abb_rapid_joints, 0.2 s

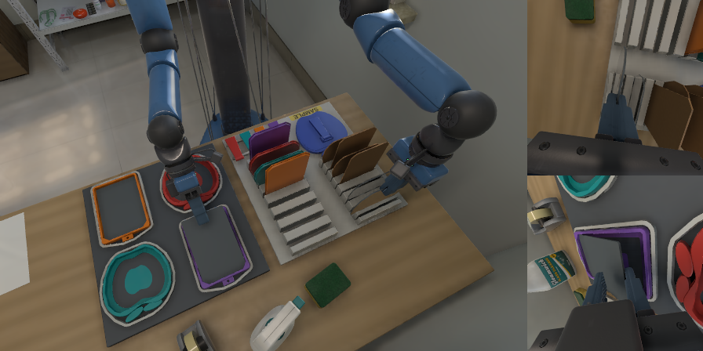R joints 4 5 93 9 -58 76, 609 -221 75, 65 9 -76, -75 -11 -65, 30. L joints 3 52 45 11 -96 96, 711 203 183, 2 -19 -98, -99 -13 0, 2. Torso joints 735. Base. Camera 901 -142 741, -47 14 -87, 29 96 0
T_ROB_R: MoveAbsJ [3.8,4.6,92.7,9.1,-57.5,75.8], vmax, fine, tool0;
T_ROB_R: g_MoveTo 29.6;
T_ROB_L: MoveAbsJ [2.6,51.7,44.8,10.8,-95.6,96.3], vmax, fine, tool0;
T_ROB_L: g_MoveTo 1.5;
Set_torso [735.1];
Set_base [0.0,0.0,0.0];

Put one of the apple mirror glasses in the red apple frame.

T_ROB_R: MoveAbsJ [3.6,6.0,89.8,8.0,-60.1,76.4], vmax, fine, tool0;
T_ROB_R: g_MoveTo 29.5;
T_ROB_L: MoveAbsJ [3.8,51.5,45.8,26.8,-95.2,97.4], vmax, fine, tool0;
T_ROB_L: g_MoveTo 0.5;
Set_base [0.0,-0.1,0.0];
